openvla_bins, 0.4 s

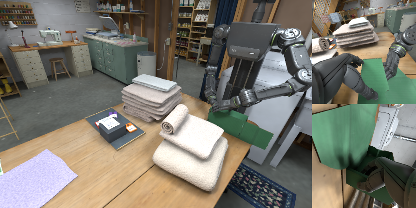R 394 84 1075, -58 75 -32, 77 37 -52, 24, tips 13 24 105, 19 58 106, 3 64 105, -10 69 102, -23 64 92. L 418 34 970, 17 52 84, 95 15 -28, 81, tips 13 8 103, 18 -87 105, 3 -90 105, -10 -90 103, -24 -88 85. Base. Camera 654, 3 -86 -51

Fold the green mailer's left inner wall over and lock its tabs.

128 128 128 128 128 128 8 130 146 120 127 117 124 129 123 127 128 125 128 128 127 128 128 128 128 128 128 128 218 128 128 128 128 128 128 128 128 128 128 128 128 128 128 128 128 128 128
